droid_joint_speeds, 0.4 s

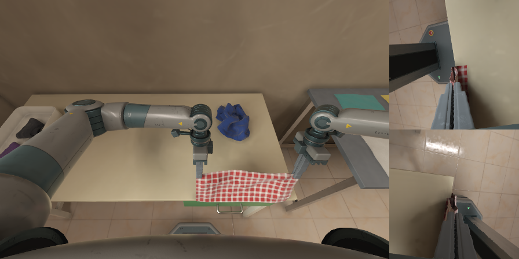R joints 78 68 -111 116 -93 77 -42, 365 -404 971, -36 1 -93, -93 0 36, 2. L joints 62 15 -91 108 -98 90 3, 367 -19 970, -36 0 -93, 93 -1 -36, 2. Torso joints 909. Base. Head 0 55. Camera 128 -3 1623, 57 0 -82, 0 -100 0

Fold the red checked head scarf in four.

[-0.09, -0.32, -0.06, -0.56, 0.19, -0.06, -0.27, 0.99, -0.06, -0.06, 0.00, -0.53, 0.07, -0.06, -0.48, 0.98, -0.001, 0.000, 0.000, 0.000, 0.00, 0.00]
